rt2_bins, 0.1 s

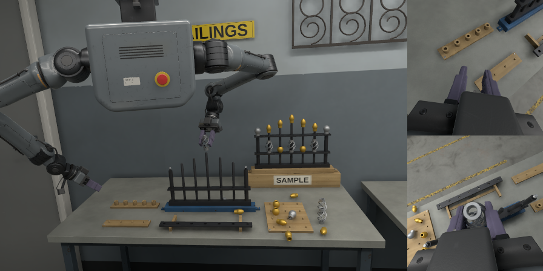R 276 -223 1097, -61 35 -71, 49 87 0, 35. L 277 289 938, 37 -61 -70, -86 -52 0, 29. Base. Camera -1088 -66 1468, 97 -11 -24, -12 -99 -6

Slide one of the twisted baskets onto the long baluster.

0 129 128 125 128 128 128 185 128 128 128 128 128 128 176 128 128 128
